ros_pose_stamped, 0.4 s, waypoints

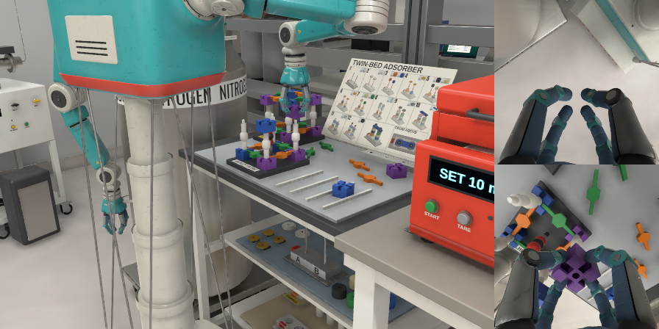R 364 -229 1038, 1 0 -100, -25 -97 -1, 34, tips 0 -24 122, 23 0 122, 0 23 122, -24 0 122. L 82 341 592, 0 0 -100, 0 -100 0, 20, tips 0 17 123, 17 0 123, 0 -17 123, -17 0 123. Base. Camera -755 -1005 1361, 71 62 -34, 64 -76 -4
right_pose: {position: {x: 0.3643, y: -0.2287, z: 1.0381}, orientation: {x: -0.992, y: 0.127, z: -0.003, w: 0.002}}
right_gripper: {position: 0.0342}
right_thumb: {thumb_x: 0.0000, thumb_y: -0.0242, thumb_z: 0.1218}
right_index: {index_x: 0.0232, index_y: 0.0000, index_z: 0.1218}
right_middle: {middle_x: 0.0000, middle_y: 0.0234, middle_z: 0.1220}
right_ring: {ring_x: -0.0244, ring_y: 0.0000, ring_z: 0.1221}
left_pose: {position: {x: 0.0819, y: 0.3410, z: 0.5924}, orientation: {x: -1.000, y: 0.000, z: 0.001, w: 0.000}}
left_gripper: {position: 0.0199}
left_thumb: {thumb_x: 0.0000, thumb_y: 0.0168, thumb_z: 0.1231}
left_index: {index_x: 0.0168, index_y: 0.0000, index_z: 0.1232}
left_middle: {middle_x: 0.0000, middle_y: -0.0165, middle_z: 0.1232}
left_ring: {ring_x: -0.0168, ring_y: 0.0000, ring_z: 0.1232}
base: {forward: 0.0000, left: 0.0000, turn_left: 0.000}

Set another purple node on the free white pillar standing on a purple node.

right_pose: {position: {x: 0.3646, y: -0.2295, z: 1.0282}, orientation: {x: -0.992, y: 0.127, z: -0.003, w: 0.002}}
right_gripper: {position: 0.0187}
right_thumb: {thumb_x: 0.0000, thumb_y: -0.0088, thumb_z: 0.1148}
right_index: {index_x: 0.0012, index_y: 0.0000, index_z: 0.1113}
right_middle: {middle_x: 0.0000, middle_y: -0.0006, middle_z: 0.1095}
right_ring: {ring_x: -0.0009, ring_y: 0.0000, ring_z: 0.1106}
left_pose: {position: {x: 0.0817, y: 0.3407, z: 0.5924}, orientation: {x: -1.000, y: 0.000, z: 0.001, w: 0.000}}
left_thumb: {thumb_x: 0.0000, thumb_y: 0.0169, thumb_z: 0.1231}
left_index: {index_x: 0.0171, index_y: 0.0000, index_z: 0.1233}
left_middle: {middle_x: 0.0000, middle_y: -0.0164, middle_z: 0.1235}
left_ring: {ring_x: -0.0171, ring_y: 0.0000, ring_z: 0.1233}
base: {forward: -0.0001, left: 0.0000, turn_left: 0.000}
